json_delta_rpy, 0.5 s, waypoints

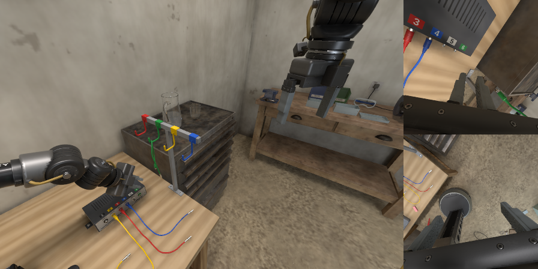R 391 -353 481, 0 0 -100, 0 -100 0, 110. L 637 96 127, 41 -43 -80, 70 -41 58, 20. Base. Camera 136 -26 636, 81 -25 -53, -29 -96 0

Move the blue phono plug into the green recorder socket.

{"right": {"position": {"x": 0.0, "y": -0.5, "z": -0.2}}, "left": {"position": {"x": -34.3, "y": 25.1, "z": -37.8}, "rotation": {"roll": 34.2, "pitch": 2.3, "yaw": -6.6}}}
